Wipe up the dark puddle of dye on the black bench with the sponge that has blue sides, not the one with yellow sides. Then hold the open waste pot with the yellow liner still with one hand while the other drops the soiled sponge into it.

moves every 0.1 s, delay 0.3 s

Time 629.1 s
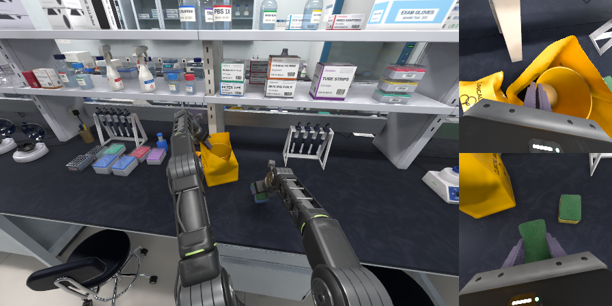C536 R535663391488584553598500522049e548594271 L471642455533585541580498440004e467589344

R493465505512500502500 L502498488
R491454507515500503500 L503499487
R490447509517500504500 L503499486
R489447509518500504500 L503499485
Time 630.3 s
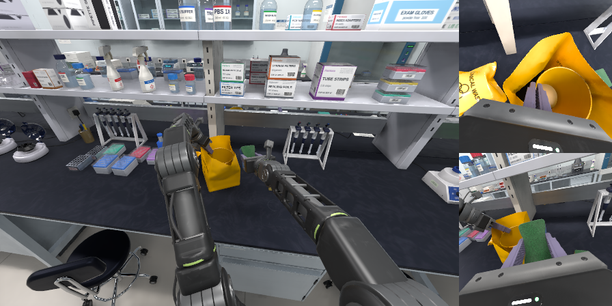C536 R518616402480537591598500521049e548574259 L474642443533585542580498440004e467572332

R493492501 L502499486
L502499486
R500499498501500500500 L502499487
L503499488
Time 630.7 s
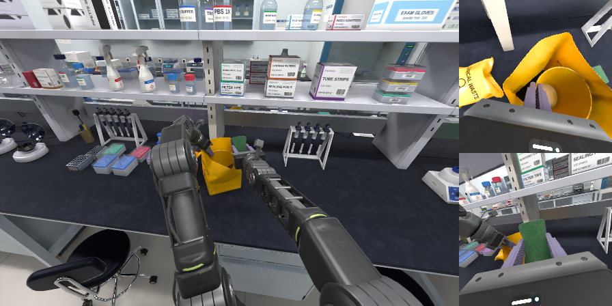C536 R510608405479521595598500521049e542575259 L475642437533585542580498440004e468567327

L502500490
L502500492
hold
L500499497
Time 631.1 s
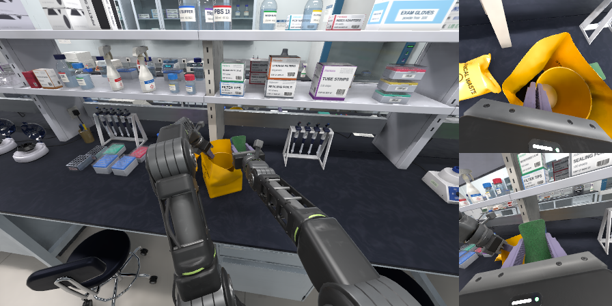C536 R509608405479521596598500521049e542575259 L476642432533585542580498441004e468564323

hold
hold
hold
R492500503
